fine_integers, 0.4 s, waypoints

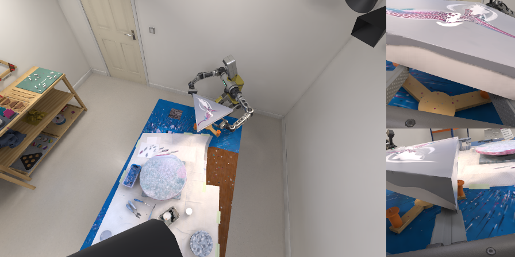R 545 68 949, 16 98 -14, 99 -15 8, 0. L 418 461 945, 48 -84 -24, -88 -48 -6, 110. Base. Camera 1152 1414 2489, -24 -50 -83, -94 33 7
54530,6791,94853,-14038,-12950,-13040,0,41751,46098,94472,17783,-11076,14424,10997,0,0,0

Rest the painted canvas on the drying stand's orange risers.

55542,11595,93115,-13547,-13248,-12772,29,40446,50546,92759,18279,-10615,14816,11000,1,1,6
